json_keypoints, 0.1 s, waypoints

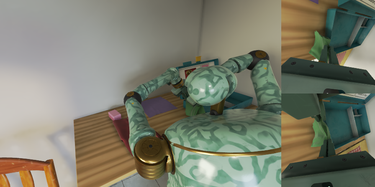R 506 -137 138, 49 -41 -77, 15 -83 54, 3. L 587 -116 137, 1 -54 -84, 14 -83 54, 7. Base. Camera -150 305 544, 91 -14 -40, -18 -98 -8
{"right": {"points": [447.0, -86.8, 230.4, 504.2, -127.2, 132.2, 507.6, -145.9, 144.5]}, "left": {"points": [586.2, -50.3, 237.3, 589.0, -127.0, 144.0, 585.3, -104.3, 129.2]}, "base": [0.0, 0.0, 0.000]}

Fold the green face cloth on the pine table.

{"right": {"points": [445.0, -75.4, 223.6, 503.2, -124.4, 130.3, 506.1, -140.0, 142.5]}, "left": {"points": [586.6, -38.5, 229.7, 589.6, -122.3, 142.8, 586.2, -101.1, 126.5]}, "base": [-0.1, 0.2, 0.000]}
